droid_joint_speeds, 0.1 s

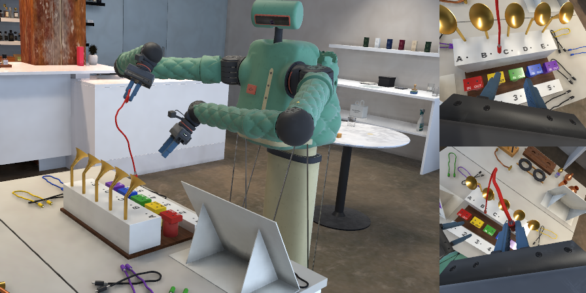R joints 84 55 -73 130 -118 82 -156, 706 -175 491, 60 15 -79, 64 -68 35, 12. L joints 81 34 -97 131 -144 77 -100, 630 -39 292, 58 -27 -77, -41 -91 0, 50. Torso joints 789. Base. Camera 1687 1411 780, -66 -71 -25, -74 67 6

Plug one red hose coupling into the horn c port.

[0.00, 0.00, 0.00, 0.00, 0.00, 0.00, 0.00, 1.00, 0.00, 0.00, 0.00, 0.00, 0.00, 0.00, 0.00, 0.55, 0.000, 0.000, 0.000, 0.00]
